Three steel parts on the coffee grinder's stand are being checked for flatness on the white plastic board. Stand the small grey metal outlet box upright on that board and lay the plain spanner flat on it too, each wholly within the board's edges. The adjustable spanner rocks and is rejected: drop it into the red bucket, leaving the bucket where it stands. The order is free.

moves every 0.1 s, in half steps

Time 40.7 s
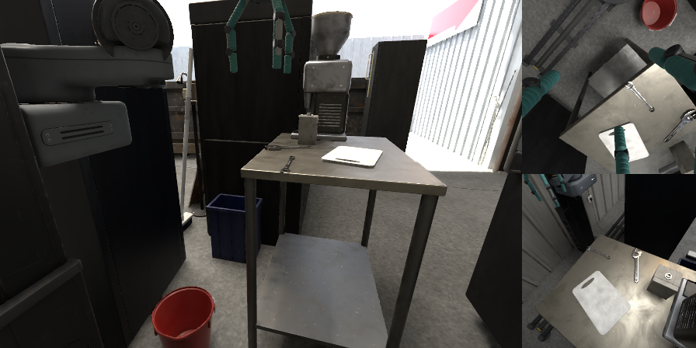C519 R505490385500600500403500525128e454406357

R500500500500500500497
R503508508500506500500
R509522521500516500481
R518544542500530500500
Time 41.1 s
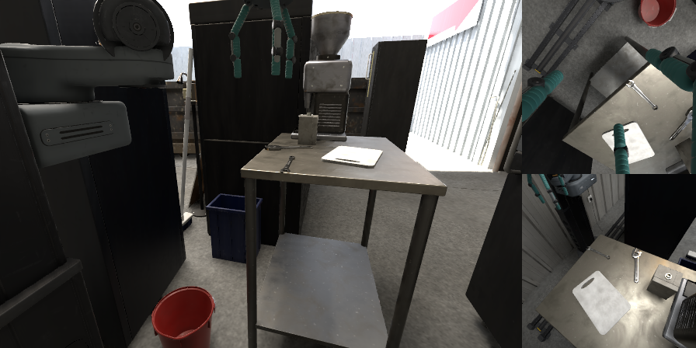C519 R506494388500600500406499533118e455406359

R524566563500544500471
R529584576500550500500
R532594582500552497471
R532598582500552497500
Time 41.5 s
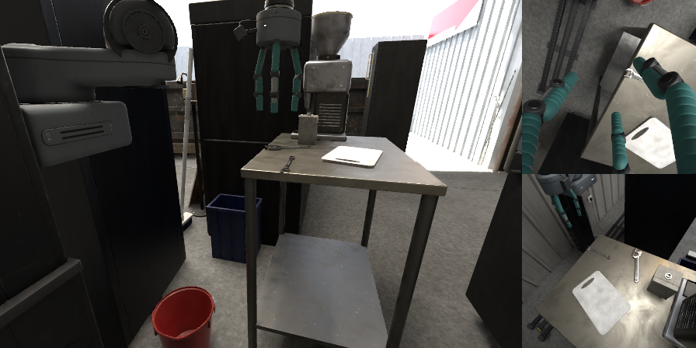C519 R512512404499600499424500565083e467409374

R532600582502552496473
R532604579502550496500
R531606575502550496490
R529602569503550498500
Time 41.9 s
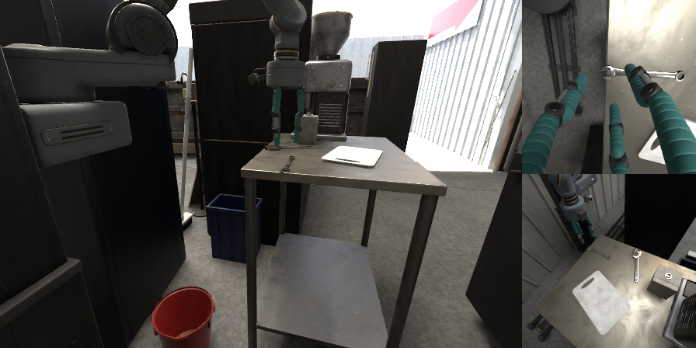C519 R518535420499600499454501589060e482419393

R526596561503546498500
R519578546502534496500
R511554530502516496500
R505528516
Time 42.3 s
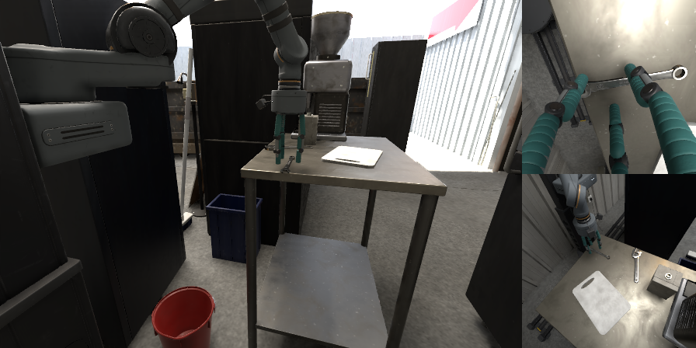C519 R521550429499600499473501596060e490431405

hold
hold
hold
R500500500502500499492
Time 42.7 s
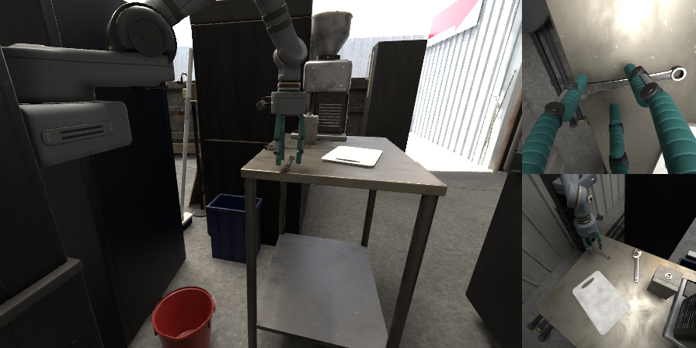C519 R522550429500600500473500596060e491432406

R500502500
R500506500500504500500
R497512500498506501489
R498512501
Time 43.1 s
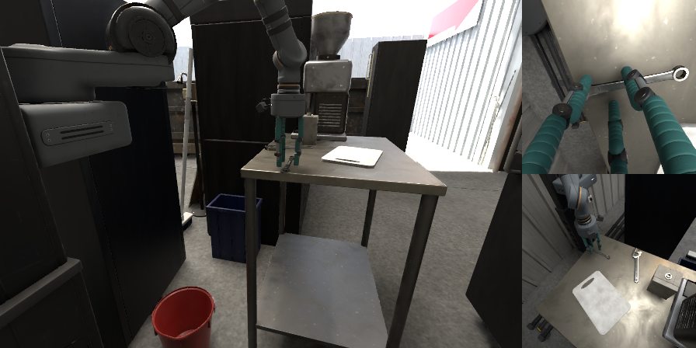C519 R521552429500600500475500597046e491433406

R500512500
R500512500
R500512500502502499500
R500510500
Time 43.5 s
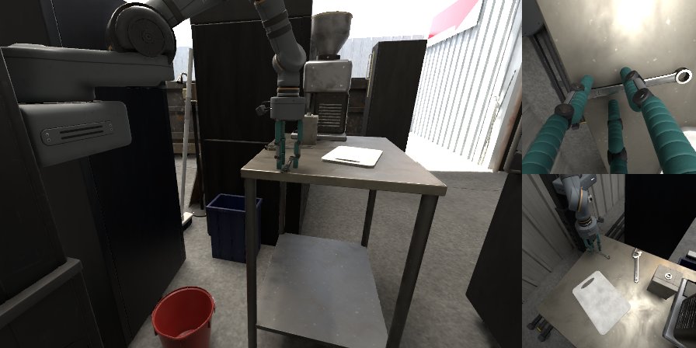C519 R521554429500600500476500597046e492434407

R500500500500500500500
hold
hold
hold
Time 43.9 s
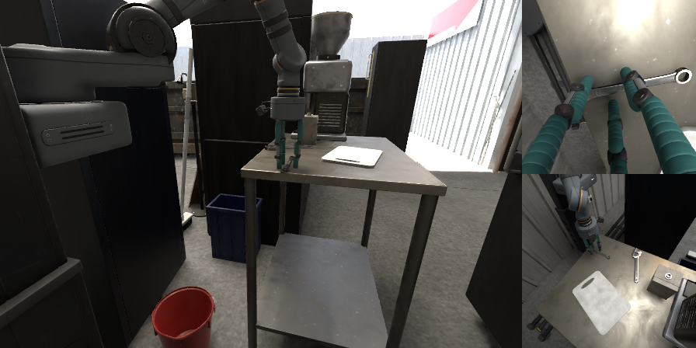C519 R521554429500600500475500597046e492434407

hold
hold
R500502500500500500490
R500502500500500500460
R500502500500500500460
